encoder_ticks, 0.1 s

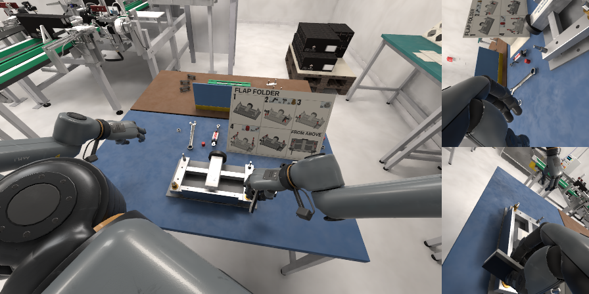R joints 111 41 -129 124 44 0 44, 381 68 144, 1 1 -100, -9 100 1, 6, tips 16 38 123, 25 60 125, 6 60 125, -13 42 57. L joints 92 143 -141 112 -21 14 53, 343 578 156, 26 42 -87, -84 54 0, 30, tips 17 -24 123, 26 -70 124, 6 -70 124, -13 -40 67. Torso joints 756. Base. Head 31 49. Camera 117 40 658, 56 34 -76, 52 -86 0
3316,2514,577,3461,2546,2048,2554,6,16,38,123,25,60,125,6,60,125,-13,42,57,3096,3678,439,3318,1812,2205,2646,30,17,-24,123,26,-70,124,6,-70,124,-13,-40,67,756,0,0,2048,2401,2606

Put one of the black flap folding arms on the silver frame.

3390,2411,512,3402,2542,2195,2525,0,25,81,95,23,36,113,6,37,111,-13,41,57,3095,3678,440,3319,1811,2205,2647,30,17,-24,123,26,-70,124,6,-70,124,-13,-41,66,756,0,0,2048,2401,2606
